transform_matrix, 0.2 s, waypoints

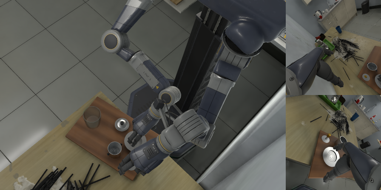R 376 161 56, 0 0 -100, 100 1 0, 96, tips 15 -12 123, 23 106 124, 6 106 125, -10 40 66, -21 39 60. L 528 291 364, 4 -6 -100, -99 13 -5, 96, tips 15 12 123, 23 -106 124, 6 -106 125, -10 -40 66, -22 -39 60. Base. Camera 758 473 1363, -34 -31 -89, -79 60 9
right matrix: -0.008 1.000 0.005 0.376 1.000 0.008 0.000 0.161 0.000 0.005 -1.000 0.056; gripper: 0.096; thumb: 0.015 -0.012 0.123; index: 0.023 0.106 0.124; middle: 0.006 0.106 0.125; ring: -0.010 0.040 0.066; little: -0.021 0.039 0.060
left matrix: -0.130 -0.991 0.041 0.528 -0.990 0.128 -0.058 0.291 0.053 -0.048 -0.997 0.364; gripper: 0.096; thumb: 0.015 0.012 0.123; index: 0.023 -0.106 0.124; middle: 0.006 -0.106 0.125; ring: -0.010 -0.040 0.066; little: -0.022 -0.039 0.060
base: 0.000 0.000 0.000

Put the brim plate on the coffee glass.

right matrix: -0.099 0.995 0.007 0.383 0.995 0.099 -0.006 0.160 -0.006 0.006 -1.000 0.055; little: -0.022 0.039 0.060
left matrix: -0.130 -0.991 0.042 0.528 -0.990 0.128 -0.057 0.291 0.051 -0.049 -0.997 0.364; ring: -0.010 -0.041 0.066; little: -0.021 -0.039 0.060
